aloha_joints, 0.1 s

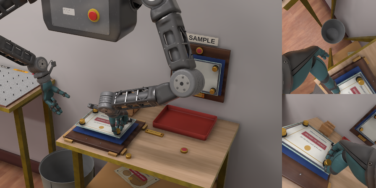R joints -23 36 -81 106 -58 -72 102, 32 -82 74, 0 0 -100, 100 2 0, 22, tips 15 28 124, 24 65 125, 6 65 125, -10 40 66. L joints -58 44 -7 115 50 -42 97, 89 240 94, 0 -87 -50, 0 -50 87, 96, tips 15 12 123, 24 -106 124, 6 -106 125, -10 -41 66. Torso joints 611. Base. Camera -1231 -764 1025, 80 36 -47, 42 -91 1
[-1.018, 0.762, -0.129, 1.999, 0.873, -0.732, 1.699, 1.00, 0.015, 0.012, 0.123, 0.024, -0.106, 0.124, 0.006, -0.106, 0.125, -0.010, -0.041, 0.066, -0.407, 0.628, -1.409, 1.853, -1.019, -1.261, 1.781, 0.23, 0.015, 0.028, 0.124, 0.024, 0.065, 0.125, 0.006, 0.065, 0.125, -0.010, 0.040, 0.066, 0.611, 0.000, 0.000, 0.000]

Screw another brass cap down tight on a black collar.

[-1.018, 0.762, -0.130, 1.999, 0.872, -0.733, 1.699, 1.00, 0.015, 0.012, 0.123, 0.024, -0.106, 0.125, 0.006, -0.106, 0.125, -0.010, -0.040, 0.065, -0.405, 0.633, -1.407, 1.857, -1.015, -1.255, 1.773, 0.19, 0.015, 0.027, 0.125, 0.024, 0.061, 0.125, 0.006, 0.060, 0.125, -0.010, 0.040, 0.066, 0.611, 0.000, 0.000, 0.000]
